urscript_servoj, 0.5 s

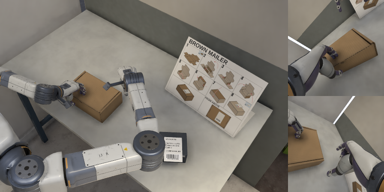R joints 83 37 -93 88 88 -33 -4, 637 -52 182, 13 18 -97, 57 79 22, 60, tips 16 -4 124, 15 97 125, 6 44 74, -10 40 66, -22 39 59. L joints 47 40 -77 125 5 -89 82, 492 112 89, 22 2 -98, -97 -7 -22, 50, tips 15 -13 124, 23 -79 125, 6 -78 125, -10 -40 66, -21 -39 60. Torso joints 726. Base. Camera -1 -675 1219, 48 38 -79, 63 -78 0
servoj([1.4555, 0.6481, -1.6310, 1.5399, 1.5378, -0.5686, -0.0737]) # right
rq_move(96) # right
set_thumb([0.016, -0.004, 0.124]) # right
set_index([0.015, 0.097, 0.125]) # right
set_middle([0.006, 0.044, 0.074]) # right
set_ring([-0.010, 0.040, 0.066]) # right
set_little([-0.022, 0.039, 0.059]) # right
servoj([0.8130, 0.6920, -1.3423, 2.1759, 0.0831, -1.5463, 1.4328]) # left
rq_move(121) # left
set_thumb([0.015, -0.013, 0.124]) # left
set_index([0.023, -0.079, 0.125]) # left
set_middle([0.006, -0.078, 0.125]) # left
set_ring([-0.010, -0.040, 0.066]) # left
set_little([-0.021, -0.039, 0.060]) # left
set_torso([0.726])
set_base([0.000, 0.000, 0.0000])

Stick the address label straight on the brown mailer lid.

servoj([1.3426, 0.9905, -1.6278, 1.7799, 1.4952, -0.2892, -0.1461]) # right
rq_move(189) # right
set_thumb([0.015, 0.021, 0.124]) # right
set_index([0.015, 0.073, 0.125]) # right
set_little([-0.021, 0.039, 0.059]) # right
servoj([0.9764, 0.8460, -1.2818, 2.1458, 0.4554, -1.2151, 1.0640]) # left
rq_move(160) # left
set_thumb([0.015, -0.020, 0.124]) # left
set_index([0.023, -0.070, 0.125]) # left
set_middle([0.006, -0.069, 0.125]) # left
